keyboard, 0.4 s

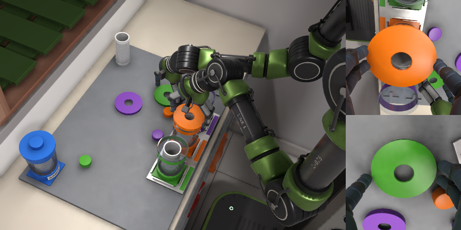R 75 1080 905, 0 100 0, 65 0 -76, 95, tips 0 -56 146, 12 57 147, -12 56 147. L 129 938 702, 1 100 0, -91 1 41, 88, tips 0 51 145, 12 -55 147, -12 -55 147. Base. Camera 1918, 7 80 60, 100 -9 0

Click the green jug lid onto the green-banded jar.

R> f5 z11 L> f11 x15
